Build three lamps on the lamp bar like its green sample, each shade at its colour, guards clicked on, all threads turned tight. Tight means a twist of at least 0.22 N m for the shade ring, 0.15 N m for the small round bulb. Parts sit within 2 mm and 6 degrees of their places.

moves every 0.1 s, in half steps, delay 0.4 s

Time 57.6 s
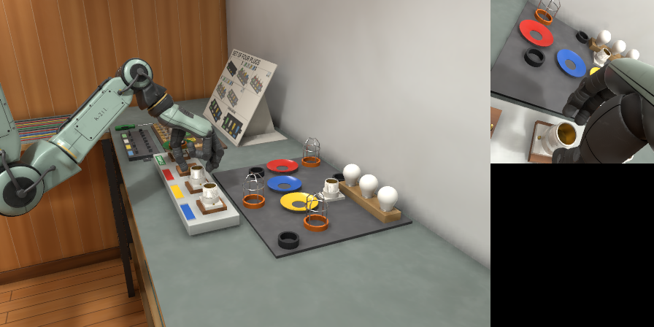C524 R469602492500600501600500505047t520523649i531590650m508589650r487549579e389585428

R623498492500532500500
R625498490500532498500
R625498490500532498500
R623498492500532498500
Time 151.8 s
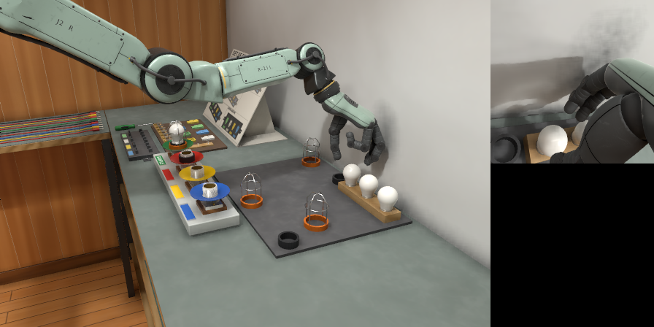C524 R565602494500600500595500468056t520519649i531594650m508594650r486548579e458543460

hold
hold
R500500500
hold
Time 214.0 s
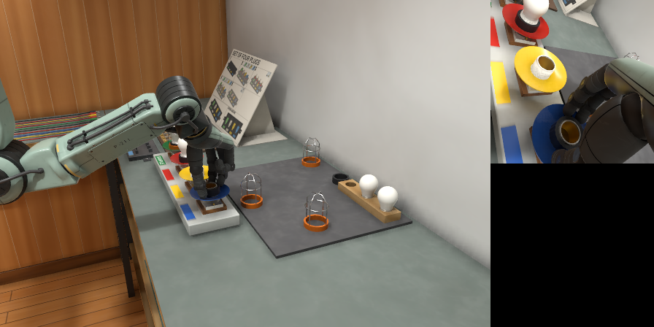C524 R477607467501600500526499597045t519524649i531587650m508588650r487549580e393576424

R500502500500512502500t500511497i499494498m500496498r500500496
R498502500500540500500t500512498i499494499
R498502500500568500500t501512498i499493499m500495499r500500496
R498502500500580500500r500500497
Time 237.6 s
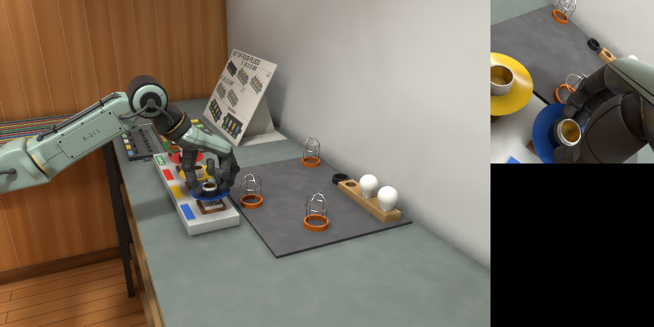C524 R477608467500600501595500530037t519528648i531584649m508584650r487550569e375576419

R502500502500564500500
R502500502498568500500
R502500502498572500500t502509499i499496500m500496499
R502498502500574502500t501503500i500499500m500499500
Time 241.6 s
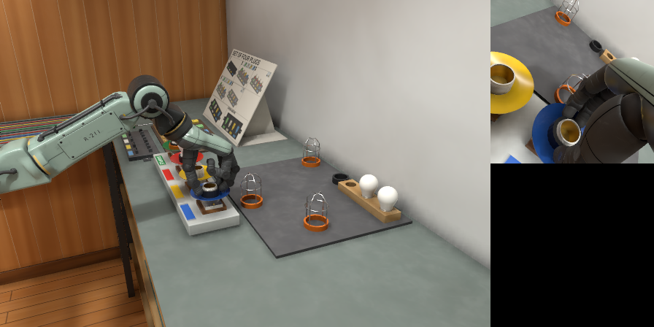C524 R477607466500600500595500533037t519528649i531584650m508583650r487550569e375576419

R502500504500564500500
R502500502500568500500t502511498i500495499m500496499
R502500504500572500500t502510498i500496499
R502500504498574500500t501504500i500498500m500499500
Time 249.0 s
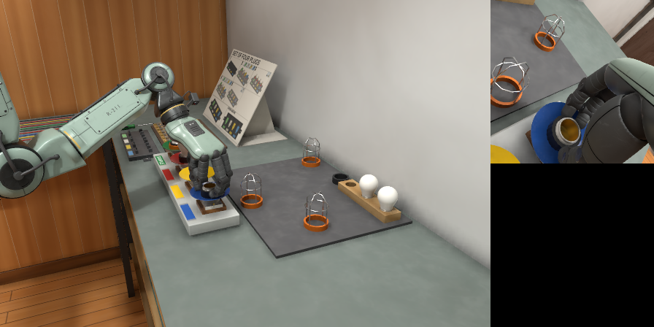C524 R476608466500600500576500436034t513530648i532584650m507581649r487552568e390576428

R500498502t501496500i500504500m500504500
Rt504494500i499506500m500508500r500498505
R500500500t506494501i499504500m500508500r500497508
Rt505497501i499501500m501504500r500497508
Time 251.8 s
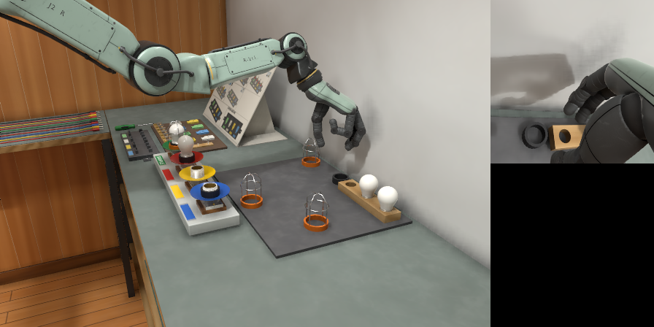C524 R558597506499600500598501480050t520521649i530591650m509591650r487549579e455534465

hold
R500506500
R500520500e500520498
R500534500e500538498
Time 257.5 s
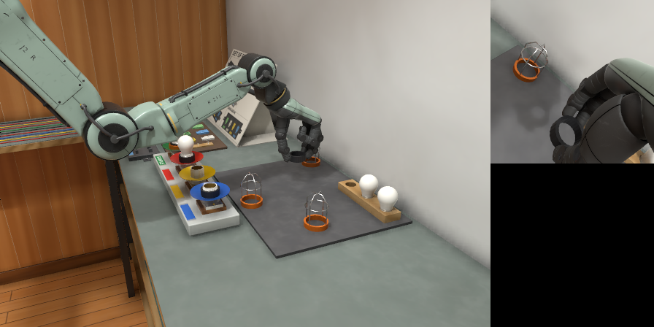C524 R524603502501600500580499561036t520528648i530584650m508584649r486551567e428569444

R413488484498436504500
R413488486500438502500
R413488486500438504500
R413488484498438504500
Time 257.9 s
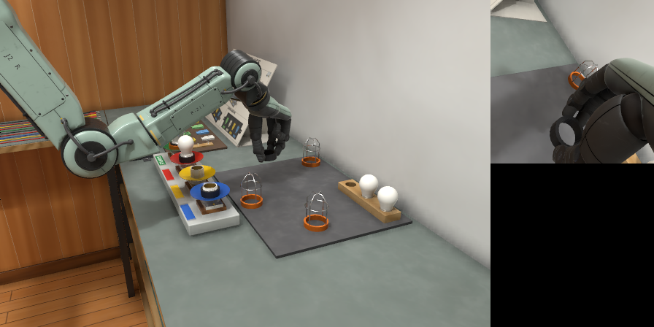C524 R507600499502600501549499587036t520528648i530584650m508584649r486551567e421573438

R413490484498438504500
R413498484500446502500
R417508485500456502500
R439522490500472504500
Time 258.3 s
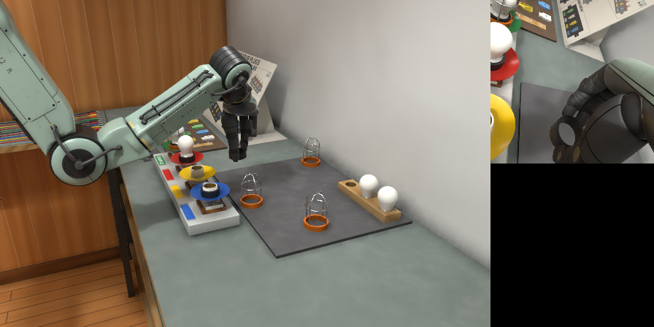C524 R485597496501600500498500600036t520528648i530584650m508584649r486551567e418575436

R466528496500488504500
R488522497
hold
hold
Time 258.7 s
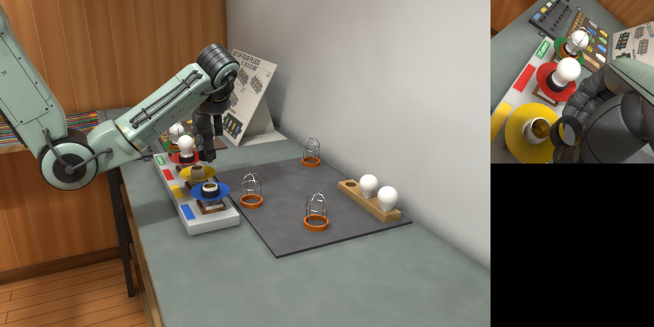C524 R469599493501600501466500594036t520528648i530584650m508584649r486551567e412577435

hold
R498500500
R498504498
R498508498
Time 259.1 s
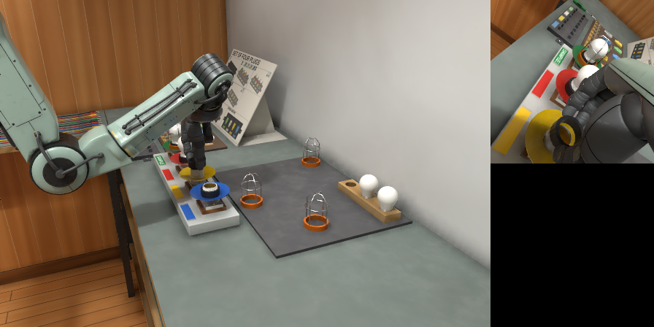C524 R467602493500600501465499594036t520528648i530584650m508584649r486551567e410578434

R500508500
R500508500500498500500
R500508500
R500508500
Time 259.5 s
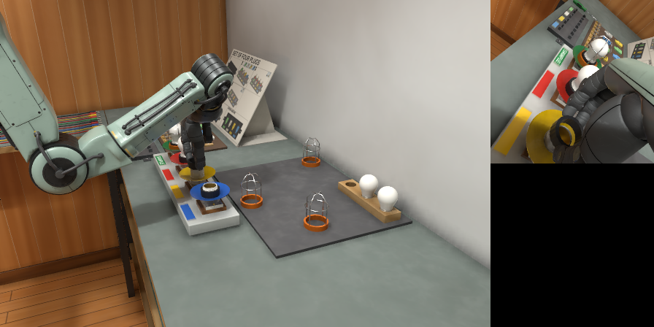C524 R467602493500600501465499594036t520528648i530584650m508584649r486551567e410578434

R500510500
R500510500
R500508500t500511498m500494498
R500508500
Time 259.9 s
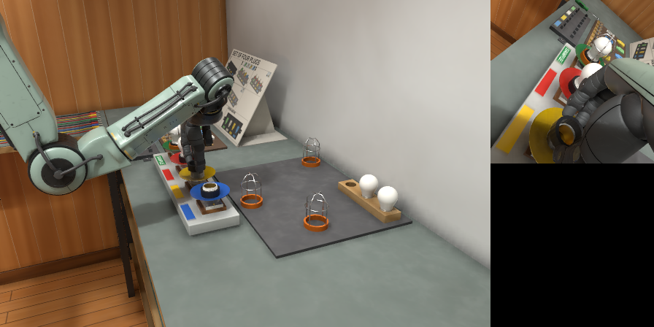C524 R467604493500600501464499593036t520528648i530584650m508584649r486551567e409578434

R500508500
R500506500
hold
hold
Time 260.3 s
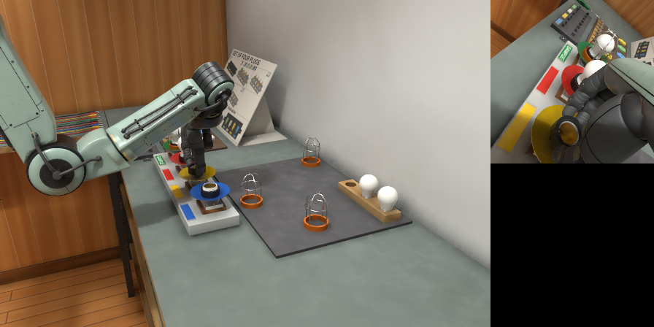C524 R467606493500600501465499593036t520528648i530584650m508583649r486551567e409578433

R500500500500512500500
R500500500500528500500
R498500500500554500500
R498502500498576500500
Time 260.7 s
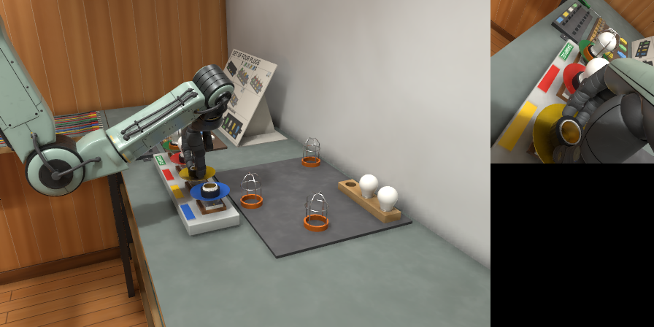C524 R467607493500600501464499593036t519528648i530584650m508583649r486551567e408578433

R498500500500582500500
R498500500500578498500
R498502500500574498500
R498502500500570498500
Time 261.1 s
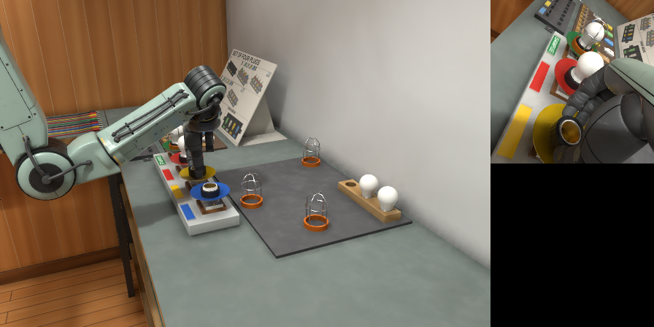C524 R467607493499600500502500600036t519528648i531584650m508584649r486551567e399580429

R498500500500566498500
R498500502500562500500
R500502502500562500500
R500500500500562500500t503511498
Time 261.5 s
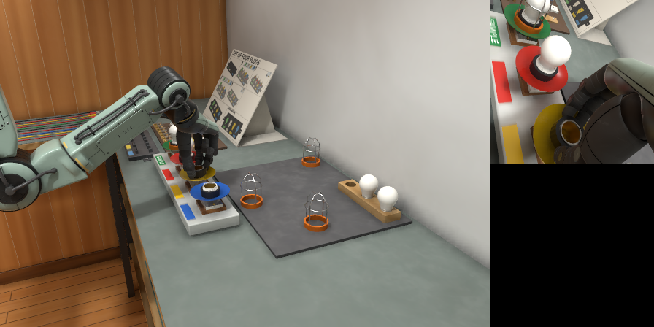C524 R467607493500600500555500583036t518528648i531584650m508584649r486551567e386582424

R498500502500562498500
R498502502498562500500
R500500502498564500500
R500500502498568500500
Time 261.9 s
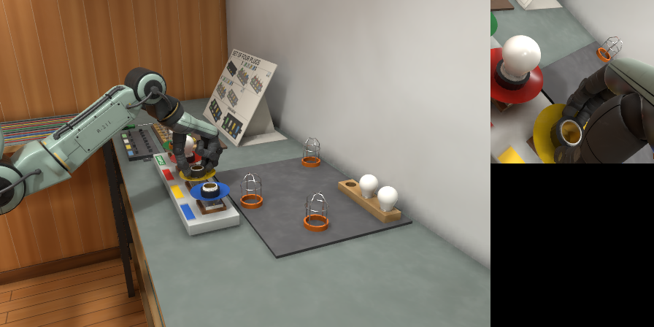C524 R467607493499600500585500553036t518528648i531584650m508584649r486551567e383582421

R500500502500570500500t501509499i500495499m500495499
R500500502500572502500t500503500i500498500m500498500
R500498502498568502500t500500499i500501500m500501500
R500498502498516502500t500499500
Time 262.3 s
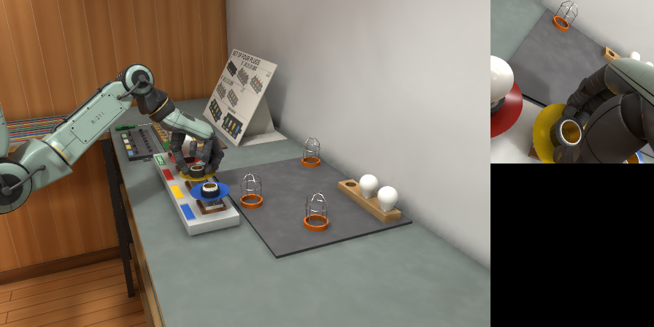C524 R467607493500600501600500501036t519528648i531584650m508583649r486551567e386582426

R498498500498452502500i500501500m500501500
R498496496498424500500t501499500i500501500m500501500
R498496496500424500500t500498500i500503500m500503500
R500498500502428500500t500497500i500504500m500503500
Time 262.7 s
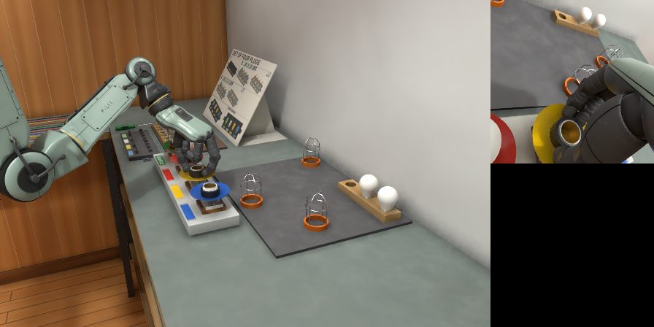C524 R467607493500600501593500464039t519527648i531585650m508585649r486551567e391581433

R500500502502432500500
R500502500500434498500r500499502
R500500498500436498500m500501500r500499506
R500500498502436500500r501499506
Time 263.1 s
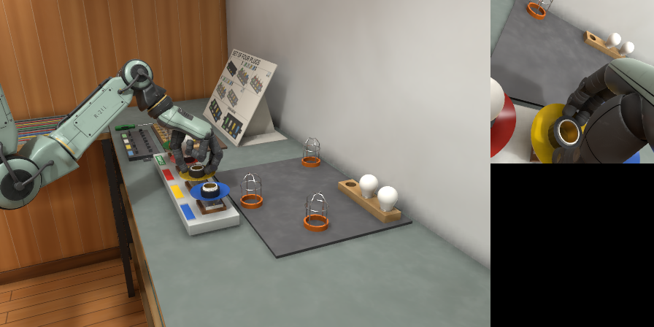C524 R467607492499600500599501512043t519525648i531587650m508587650r486551567e385582424

R500500500502436500500m500501500r501499507
R502500500500436500500r500499506
R502500500500436500500r500499506
R502500498500432502500r500499504
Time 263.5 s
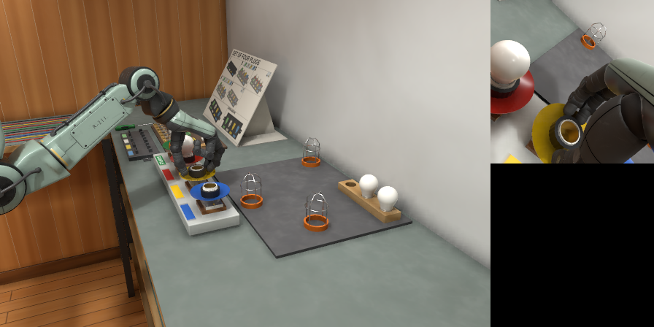C524 R467607493500600500577500563047t519523648i531589650m508589650r486550572e383582422

R500500498500428502500t500501500i500499500m500499500
R502500500500428502500t500505500i500495500m500495500
R502500500500430502500
R502498500500446502500t500504500i500495500m500495500
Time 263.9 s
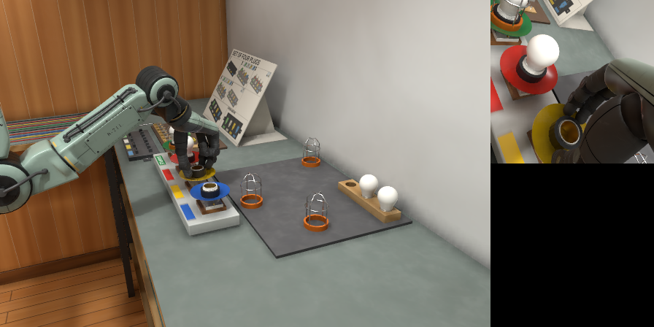C524 R467607492501600500537500593047t519523648i531589650m508589650r486549579e390582425

R500500500500468502500t501500500i500499500m500499500
R498502498500494502500t500505499i499497499m500499499r500500498
R498502498500520500500t501510498i499495499m500497499r500500496
R498502500500548500500t501511498i499494499m500496499
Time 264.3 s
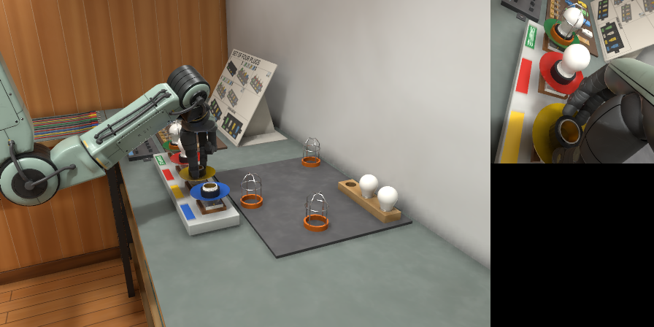C524 R467607493501600500489500599039t519527649i531586650m508585650r487548580e402580430

R498502500500570500500t501511498i499493499m500494499r500500496
R498500500500578500500t502511498r500500497
R498500500500574500500r500500497
R498502500500570500500r500501497
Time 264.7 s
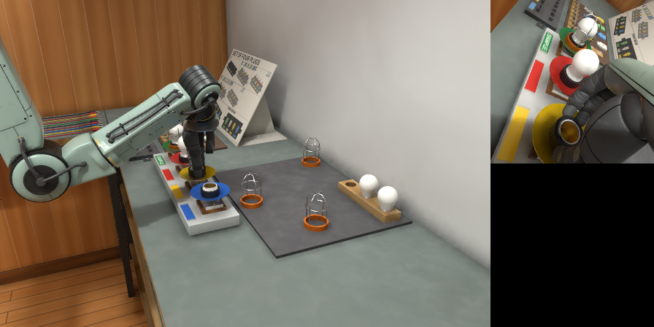C524 R467607492500600500495500600037t519528648i531585650m508585649r487548577e399580429

R498502500500568500500
R498502500500566498500r500501497
R498502502500564498500
R498500502500562500500r500501497
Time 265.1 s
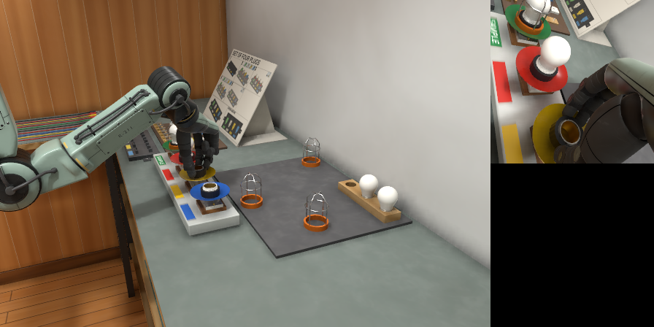C524 R467607493499600500554500584037t519529648i531585650m508584650r487549572e386582424

R500500502500562500500
R500502502498564500500
R500502502498566500500r500501499
R500502502500568500500
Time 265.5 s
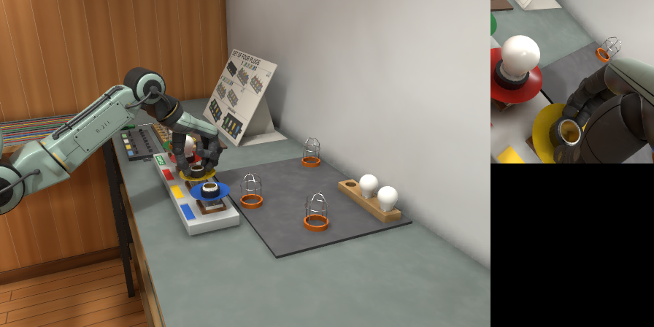C524 R467607493500600501584500554036t519529648i531585650m508584650r487550570e382582421

R500500502500570500500t502509499i500495499m500496499
R500500502498574502500t501503500i500498500m500498500
R500498502498572502500t500499500i500501500m500501500r500499501
R500498502498542500500
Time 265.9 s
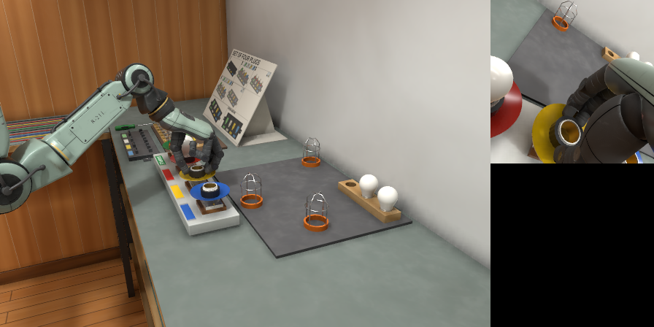C524 R467607493500600501600500508036t519529648i531585650m508584650r487551568e386582425

R500500502498508500500i500501500m500501500
Rt501500500i500501500m500501500
Rt500498500i500503500m500503500
Rt500496500i500503500m500504500
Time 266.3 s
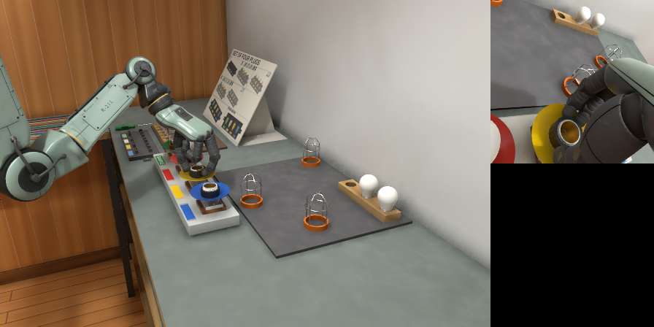C524 R467607493501600500590500457040t518527648i531586650m508585650r487550568e392581435

Rm500503500
R500500500500496500500t500498500r500499504
R500498498500468500500r500499506
R500498498500434500500t501500500r500499507
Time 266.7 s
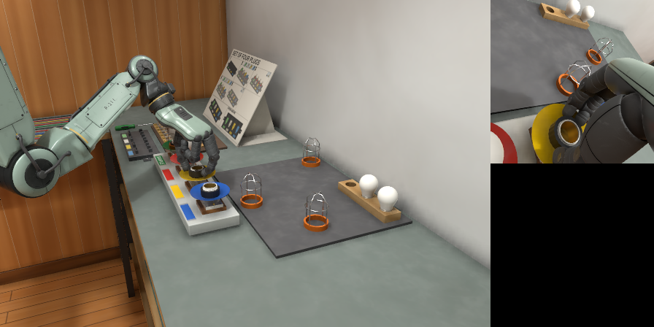C524 R467607493500600500591500458044t519525648i531588650m508588650r487550568e392581435

R498498498502424500500r500499507
R498498498502426500500
R500500498502428500500r500500503
R500500500502432498500
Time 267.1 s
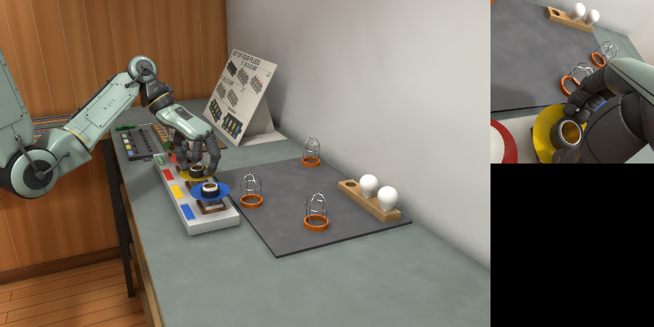C524 R467607493500600500597500474047t519523648i531589650m508589650r487549573e389581430

R500500500502436498500r500500501
R500498498500436500500
R502498498500436500500
R502500500502436500500
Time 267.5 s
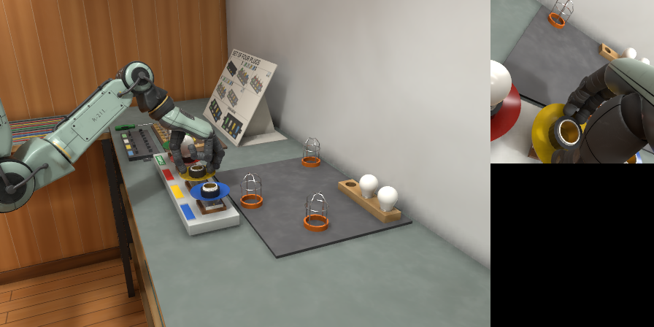C524 R467607493499600500596501529047t519523648i531589650m508589650r487549579e384582422

R500500500502436500500
R500500500502434500500
R502500500500432500500
R502500498500430500500t500502500i500497500m500497500
